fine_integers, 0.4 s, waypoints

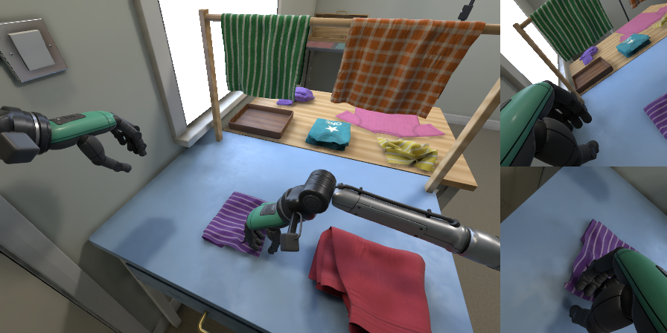R 433 11 798, -9 -8 -99, 33 94 -10, 19, tips 15 30 124, 21 64 125, 4 64 125, -12 65 121, -28 67 109. L 472 276 1018, 28 -22 -93, -87 36 -34, 24, tips 15 -27 124, 21 -66 125, 4 -67 125, -12 -67 121, -27 -69 109. Base. Head 6 32. Camera 156 9 1281, 76 8 -65, 10 -100 -2
43349,1103,79812,-5239,-30198,1411,1947,1484,2973,12420,2096,6426,12537,439,6415,12538,-1234,6499,12130,-2770,6701,10910,47194,27594,101814,-16348,24900,-5176,2441,1508,-2704,12412,2096,-6611,12525,384,-6678,12479,-1224,-6694,12143,-2748,-6863,10944,0,0,0,998,5505

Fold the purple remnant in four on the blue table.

43610,2029,79743,-5240,-30202,1395,1993,1451,2909,12419,2093,6448,12496,463,6404,12491,-1232,6506,12128,-2776,6641,10908,47202,27599,101804,-16349,24902,-5179,2476,1493,-2673,12415,2095,-6693,12518,381,-6724,12468,-1222,-6699,12140,-2740,-6844,10937,1,3,1,984,5505
